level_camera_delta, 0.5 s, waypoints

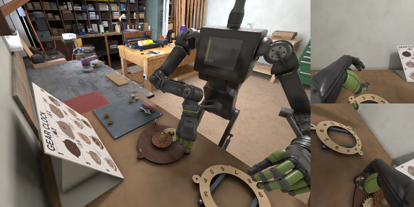R 144 478 406, -1 100 -3, -26 -3 -97, 5, tips 16 33 124, 15 61 125, 7 45 63, -10 43 56, -22 41 51. L 257 341 202, -81 58 -8, 34 58 74, 45, tips 15 -17 124, 24 -77 125, 7 -77 125, -10 -40 66, -21 -39 60. Base. Camera 1362, 1 54 84, 100 -2 0

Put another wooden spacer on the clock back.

R501499500500500500510t499493500i500507500m500500505r500498504l500498505 L499500500500500500499t500500500i500501500m500501500r500500501l500500501 B500501500
